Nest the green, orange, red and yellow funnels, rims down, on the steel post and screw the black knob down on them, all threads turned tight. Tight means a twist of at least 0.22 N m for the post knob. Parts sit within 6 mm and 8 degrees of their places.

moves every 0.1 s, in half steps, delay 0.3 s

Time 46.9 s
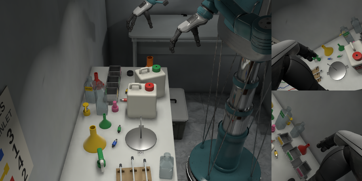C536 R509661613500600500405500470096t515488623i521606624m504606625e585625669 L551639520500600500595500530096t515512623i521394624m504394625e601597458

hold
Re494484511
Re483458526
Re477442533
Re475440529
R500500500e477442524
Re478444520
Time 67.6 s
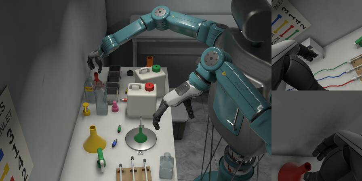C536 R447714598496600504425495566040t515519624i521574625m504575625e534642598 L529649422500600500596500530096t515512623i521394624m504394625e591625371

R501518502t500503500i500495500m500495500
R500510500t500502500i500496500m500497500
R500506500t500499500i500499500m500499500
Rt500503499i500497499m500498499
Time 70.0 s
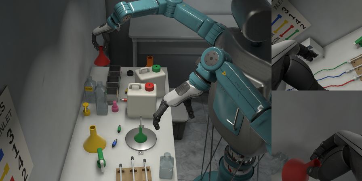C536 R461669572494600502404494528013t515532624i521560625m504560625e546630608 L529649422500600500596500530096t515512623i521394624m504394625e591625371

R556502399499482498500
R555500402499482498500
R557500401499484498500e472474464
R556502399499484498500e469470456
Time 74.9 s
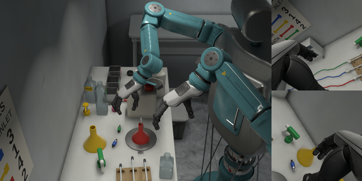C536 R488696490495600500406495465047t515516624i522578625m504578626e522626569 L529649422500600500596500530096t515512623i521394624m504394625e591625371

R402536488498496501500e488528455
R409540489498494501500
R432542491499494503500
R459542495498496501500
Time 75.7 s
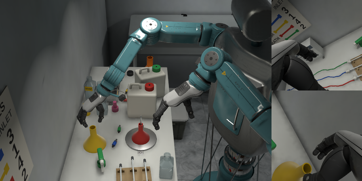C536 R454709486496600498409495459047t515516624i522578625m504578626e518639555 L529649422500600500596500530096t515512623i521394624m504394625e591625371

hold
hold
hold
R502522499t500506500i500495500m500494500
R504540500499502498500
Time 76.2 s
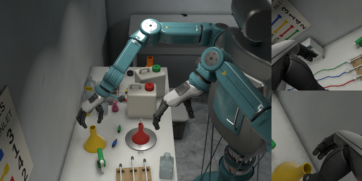C536 R454710485495600498409495458047t515516624i522578625m504578626e517640554 L529649422500600500596500530096t515512623i521394624m504394625e591625371

R503542501t500505500i500495500m500494500
R500528500t500504500i500495500m500494500
R501518497t500503500i500495500m500494500
R500512500t500503500i500495500m500494500
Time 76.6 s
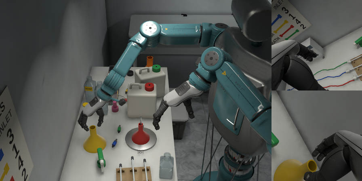C536 R454715486496600498409495459037t515521624i522573625m504573626e517642554 L529649422500600500596500530096t515512623i521394624m504394625e591625371

Rt500504500i500495500m500494500
Rt500504500i500495500m500494499
Rt500504500i500495500m500494499
Rt500499500i500495500m500499500
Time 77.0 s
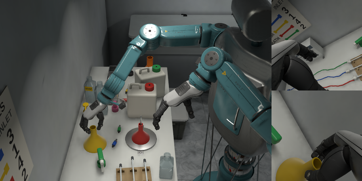C536 R454719485496600498409495459027t515524624i522567625m504566626e517645553 L529649422500600500596500530096t515512623i521394624m504394625e591625371

R500496500i500495500
R500476500t500504499i499499499m500498499
R502450499t501510499i499498499m500497499e499468507
R508422499t501511498i499497499m500497499e502450516
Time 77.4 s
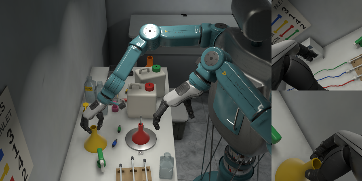C536 R454719486496600498409495459023t515524625i522562626m504563626e517645553 L529649422500600500596500530096t515512623i521394624m504394625e591625371

R518408501i500496499e505444524
R535404505i500495498m500496498e509442533
R552412507500498500500t500509498i500494498m500495498e514442540
R568424509t500510498i500494498
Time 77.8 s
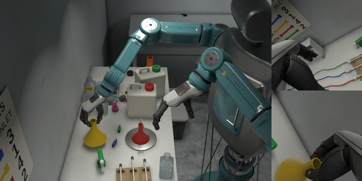C536 R455706485495600498409495459021t515526625i521562626m504563626e517639555 L529649422500600500596500530096t515512623i521394624m504394625e591625371

R580434511500500500500t500511497
R589448511
R593456510e521462535
R595462511i499494498e520464528
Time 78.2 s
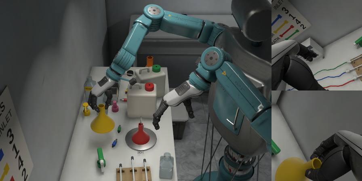C536 R467689487495600497409494459020t515526624i521562625m504563626e520627563 L529649422500600500596500530096t515512623i521394624m504394625e591625371

R598466512e519470527
R600474513e518474523
R596488513e515478516
R570508508e506492504
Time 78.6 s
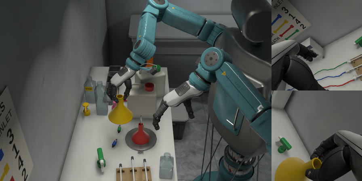C536 R487679489494600497409494459020t515527624i521561625m504563626e525620572 L529649422500600500596500530096t515512623i521394624m504394625e591625371

R543524504502500499500
R520522503
hold
hold
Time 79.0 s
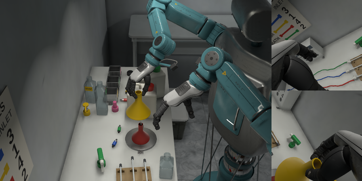C536 R504678492494600497409494459020t515527624i521561625m504563626e528615575 L529649422500600500596500530096t515512623i521394624m504394625e591625371

hold
R499528498501500497500
R499558498504500498500
R499586498
R499600498502500499500e477550475
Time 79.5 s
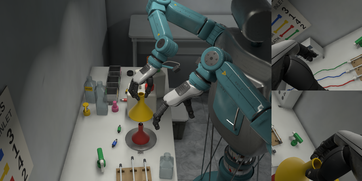C536 R506680492494600498409494459020t515527624i521561625m504563626e527616575 L529649422500600500596500530096t515512623i521394624m504394625e591625371

R500600500502500499500e480550478
R500588500e484548481
R502570499
R502556499
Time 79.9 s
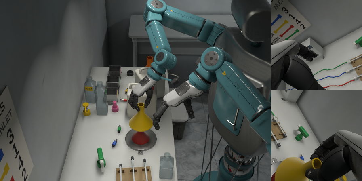C536 R506696492496600500409496459020t515527624i521561625m504563626e523625571 L529649422500600500596500530096t515512623i521394624m504394625e591625371

R500542500
R500530500
R500516500
R500506500
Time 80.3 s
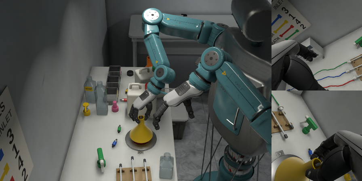C536 R506712491496600501409496459020t515527624i521561625m504563626e520634568 L529649422500600500596500530096t515512623i521394624m504394625e591625371

hold
hold
Rt500508499i500496499
R500500500t500503500i500499500m500499500
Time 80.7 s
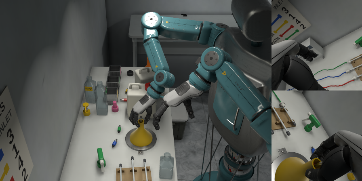C536 R506717491496600501409496459020t515527624i521561625m504563626e520637567 L529649422500600500596500530096t515512623i521394624m504394625e591625371

Rt500499500i500501500m500501500
R500494500i500501500m500501500
R500470500500504500500t500498500i500502500m500502500
R500442500500508500500t500498500i500502500m500503500e505458502
R501414502500514500500t500495500i500507500m500507500e510440503
R499398507500518500500t500490500i500512500m500512500e513438510
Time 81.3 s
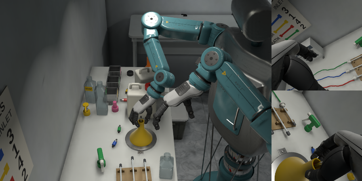C536 R506716491496600501409496459024t515525625i521563625m504564626e520637567 L529649422500600500596500530096t515512623i521394624m504394625e591625371

R496402532500522500500t500488500i500515500m500514500e522444534
R494416561500524500500t500493500e530458557
R492440585500522500500e538476582
R489464601500520500500i500502500e545494596
